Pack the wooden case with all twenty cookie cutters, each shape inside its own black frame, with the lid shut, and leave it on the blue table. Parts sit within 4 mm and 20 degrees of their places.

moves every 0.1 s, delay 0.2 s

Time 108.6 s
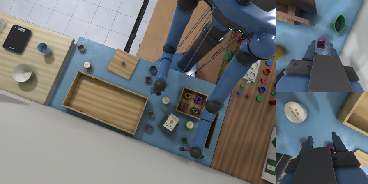C582 R535823296499600497403498478063e559788371 L607832186525597493473500404042e620765264

L500512501
L500510501
L500505500
hold
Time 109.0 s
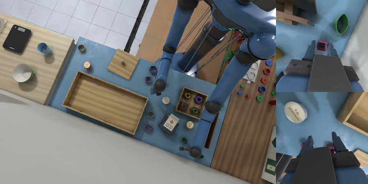C582 R535823296499600497403498478063e559788371 L607836186525597493473500404042e620764264

hold
L500499500500500500460
L500500500500500500460
L500500500500500500460
hold
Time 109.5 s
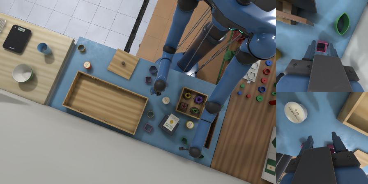C582 R535823296499600497403498478063e559788371 L607837186525597493473500404042e620764263

L500499500500500500490
L500499500500500500490
L500498500500500500490
L500494501
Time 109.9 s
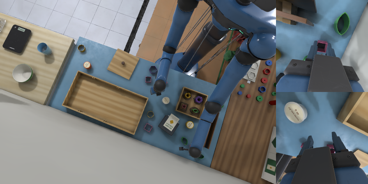C582 R535823296499600497403498478063e559788371 L607837186525597493473500404030e620764263

L499489503500501500500
L498483509500505500500
L498479517500510500500
L497479525500514499500
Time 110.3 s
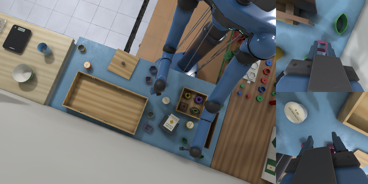C582 R535823296499600497403498478063e559788371 L607834187524597493471500404030e621765265

L496483530500517499500
L496488531500519500500
L496491531501519500500
L495493532501519499500
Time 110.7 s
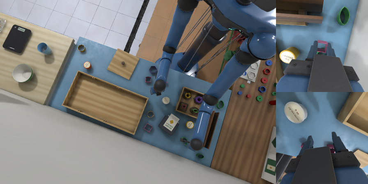C582 R535823296499600497403498478063e559788371 L605825200521597485447499415030e624780281

L494494532501519499500
L495495531500518500500
L495496531500518500500
L495498532501519500500
